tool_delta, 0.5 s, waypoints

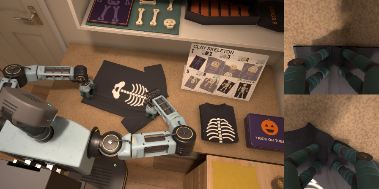R 57 1147 490, 0 100 0, -34 -1 -94, 23, tips 19 -29 131, 19 10 132, -19 8 131, -19 -26 132. L -328 1148 626, 0 100 0, 34 0 94, 23, tips 19 27 131, 19 -13 131, -19 -11 131, -19 22 131. Base. Camera 1164, 0 88 47, 100 0 0

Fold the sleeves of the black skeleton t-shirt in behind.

R500499503500500500488t500506499i500486494m500487495r500512497 L500500503500500500496t500500501i500503499m500509500r500499500 B500500500
